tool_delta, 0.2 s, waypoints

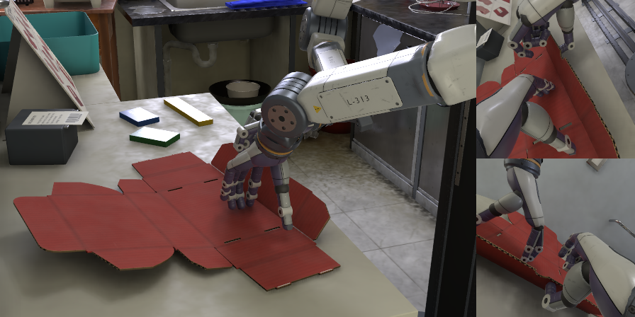R 20 479 1087, -55 78 -30, -68 -62 -38, 32, tips 16 14 108, 16 78 107, 6 44 74, -10 40 66, -22 39 60. L 42 509 978, 4 99 -10, 51 -11 -85, 96, tips 15 12 123, 21 -106 124, 4 -105 124, -13 -107 122, -28 -104 102. Base. Camera 1311, 0 39 92, 100 0 0

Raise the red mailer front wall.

R499487502507500500497t500503498i500500500m500500500r500500499l500500500 L501502510496501500500t500500500m500497502 B500500500
